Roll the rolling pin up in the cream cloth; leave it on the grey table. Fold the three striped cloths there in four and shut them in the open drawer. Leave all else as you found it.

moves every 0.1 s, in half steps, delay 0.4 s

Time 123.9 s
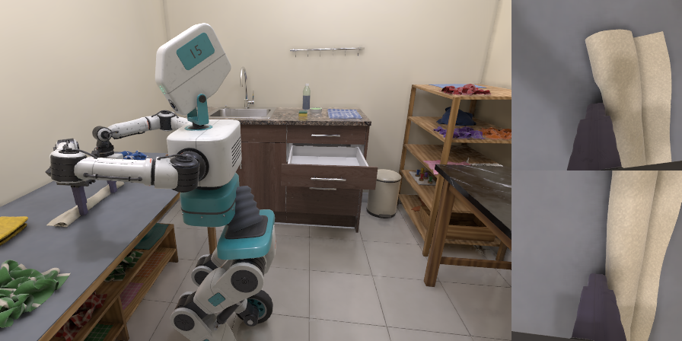C521 R334640566500600500401500516000e389570618 L328640514500600500401500516000e368569450

R489488501 L489490501
R489488501 L489490501
R489490501 L489490501
R488492503 L488490503
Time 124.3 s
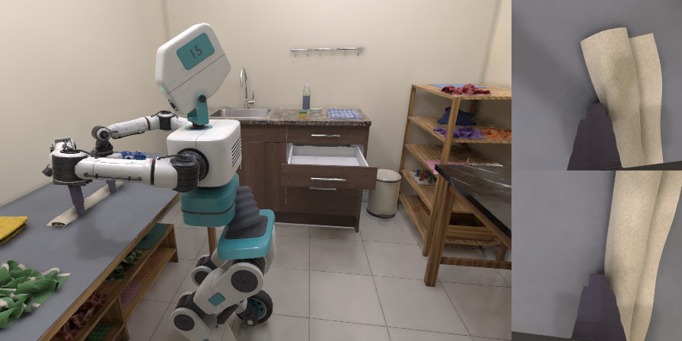C521 R333640567500600500401500516000e389570617 L325640515500600500401500516000e367569452

R486492502 L488490503
R486492502 L488492503
R486492502 L486494502
R486494502 L485494503
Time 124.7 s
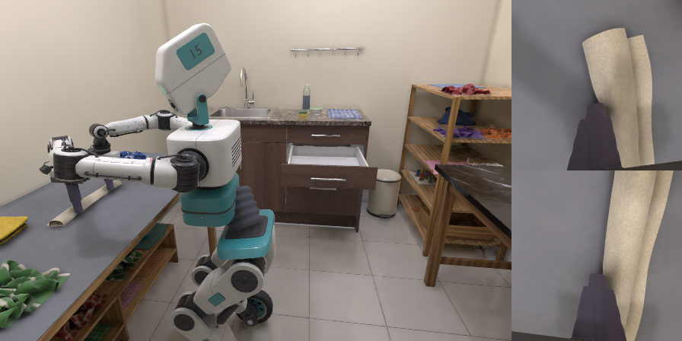C521 R331637567500600500401500516000e388569615 L323637515500600500401500516000e367568454

R486496502 L485494503
R486496502 L486496502
R485496503 L486496502
R485496503 L485496503
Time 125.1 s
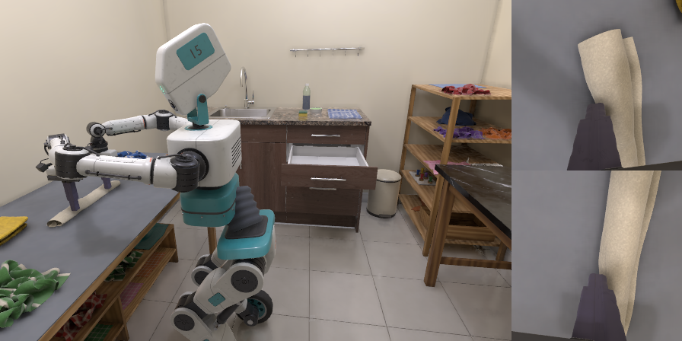C521 R328636567500600500401500516000e387569613 L320636515500600500401500516000e367568457

R485498503 L485498503
R486500502 L485500503
R485500503 L485500503
R485500503 L484500500
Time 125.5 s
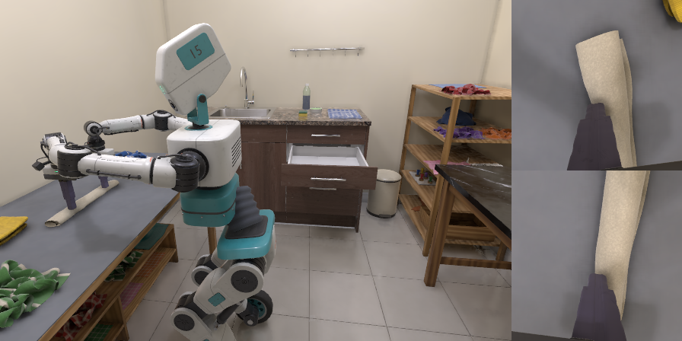C521 R325635568500600500401500516000e386569610 L317635516500600500401500516000e367568460

R485502503 L484502500
R486502502 L486502502
R492502501 L490500503
hold
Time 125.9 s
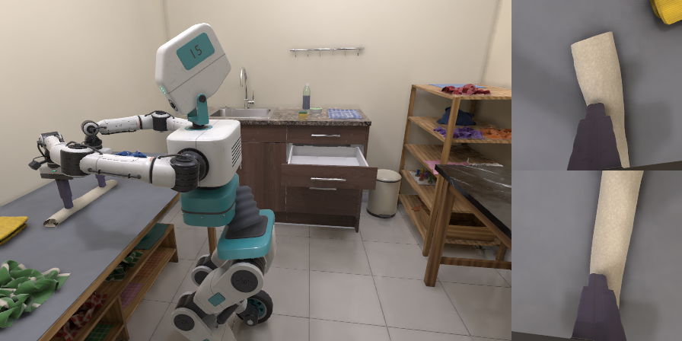C521 R321634569500600500401500516000e385569608 L313634517500600500401500516000e366569464

hold
hold
R494502501 L496500499
R492502501502500501500 L492500501
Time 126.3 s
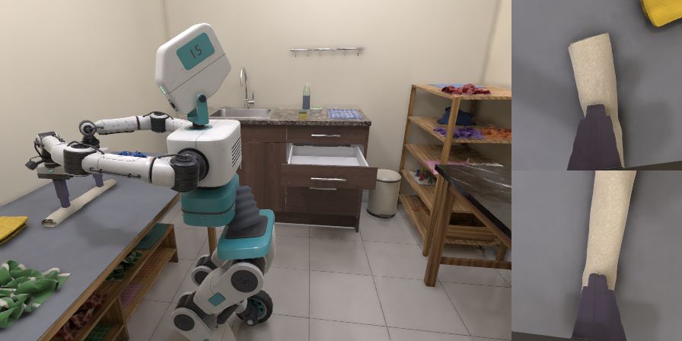C521 R319634569500600500401500516000e384570605 L311634517500600500401500516000e366569467

R489502501 L489502501
R488500503 L488502503500500503500
R488502503499500502500 L488500503
R488502503 L488500503
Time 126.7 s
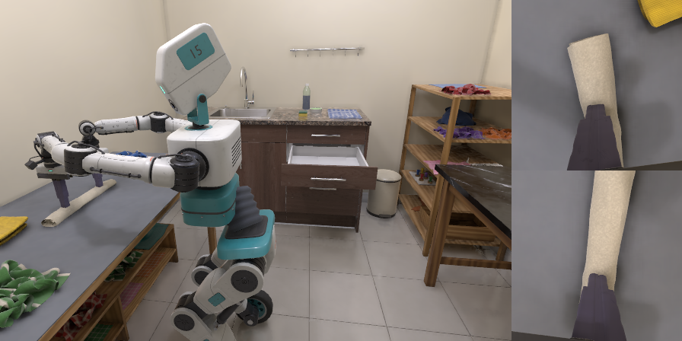C521 R318634569500600500401500516000e384570604 L310634517500600500401500516000e366569467

R489500501 L489502501
R492502501502500501500 L492502501
R494502501 L494500501
hold
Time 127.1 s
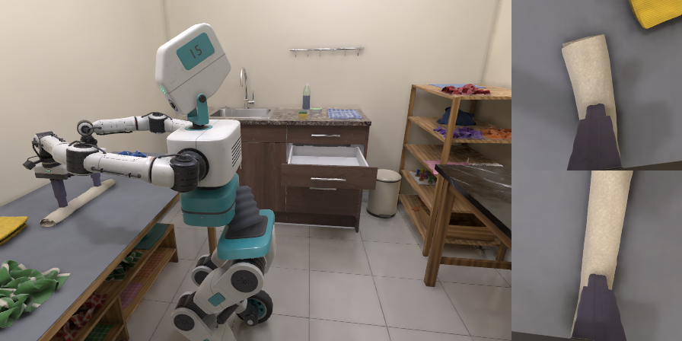C521 R316634569499600500401499516000e384570602 L308634517499600500401499516000e366570470

hold
hold
R500500500 L500498500
R500496500 L500496500
